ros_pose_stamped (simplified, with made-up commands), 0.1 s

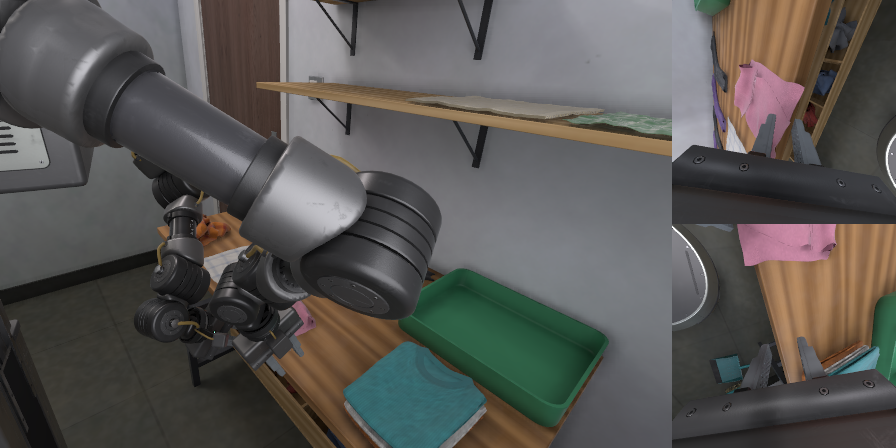R 377 -192 71, 42 9 -91, 89 19 42, 37. L 342 -32 15, 77 16 -61, -60 -13 -79, 24. Base. Camera 183 -663 585, 47 78 -41, 87 -49 5
right_pose: {position: {x: 0.3768, y: -0.1923, z: 0.0706}, orientation: {x: 0.615, y: 0.758, z: 0.169, w: 0.137}}
right_gripper: {position: 0.0369}
left_pose: {position: {x: 0.3422, y: -0.0320, z: 0.0148}, orientation: {x: -0.698, y: 0.565, z: -0.277, w: 0.341}}
left_gripper: {position: 0.0239}
base: {forward: 0.0000, left: 0.0000, turn_left: 0.000}

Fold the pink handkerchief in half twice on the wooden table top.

left_pose: {position: {x: 0.3414, y: -0.0317, z: 0.0147}, orientation: {x: -0.698, y: 0.565, z: -0.277, w: 0.341}}
left_gripper: {position: 0.0179}
base: {forward: -0.0001, left: 0.0000, turn_left: 0.000}
